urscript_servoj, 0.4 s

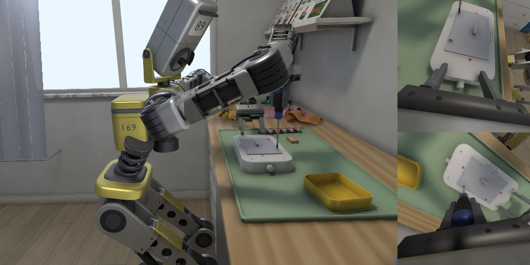R joints 116 22 -84 88 115 -106 -153, 410 -61 211, 0 1 -100, -69 72 1, 29. L joints 111 70 -115 120 135 -50 -61, 367 142 63, 0 -75 -66, -100 0 0, 70. Torso joints 232. Base. Camera 136 -999 383, 1 96 -27, 100 -2 -2
servoj([2.0250, 0.3832, -1.4598, 1.5353, 2.0008, -1.8456, -2.6710]) # right
rq_move(187) # right
servoj([1.9294, 1.2298, -2.0002, 2.0925, 2.3515, -0.8777, -1.0559]) # left
rq_move(93) # left
set_torso([0.232])
set_base([0.000, 0.000, 0.0000])

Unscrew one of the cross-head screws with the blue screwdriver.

servoj([2.0410, 0.3645, -1.4493, 1.4969, 2.0067, -1.8769, -2.6903]) # right
rq_move(254) # right
servoj([1.9231, 1.2239, -2.0110, 2.0947, 2.3323, -0.8706, -1.0537]) # left
